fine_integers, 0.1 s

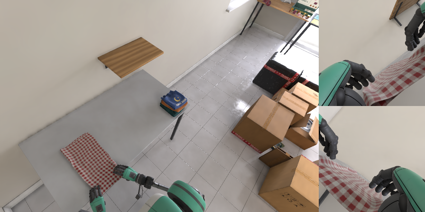R 487 -85 9, 71 28 -64, 60 23 76, 63, tips 15 8 124, 22 86 125, 4 86 126, -13 86 122, -27 88 110. L 493 69 7, 71 -30 -64, -58 26 -77, 63, tips 15 -8 124, 21 -86 125, 4 -86 126, -13 -86 121, -28 -89 109. Base. Camera 189 38 1225, 32 -50 -80, -75 -65 11
48710,-8485,881,14071,20530,9604,6327,1484,779,12443,2151,8576,12520,352,8636,12563,-1257,8639,12180,-2707,8806,10954,49307,6927,658,-13589,20757,-9651,6316,1466,-773,12423,2143,-8575,12539,368,-8602,12552,-1262,-8625,12141,-2762,-8876,10938,0,0,0

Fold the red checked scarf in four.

49180,-8407,899,14013,20438,9710,5869,1483,1044,12444,2051,8376,12520,353,8536,12563,-1257,8039,12180,-2707,8206,10955,49825,6931,824,-13584,20744,-9659,5773,1466,-1173,12423,2143,-8375,12539,368,-8502,12552,-1262,-8225,12141,-2762,-8476,10938,-8,-24,-2
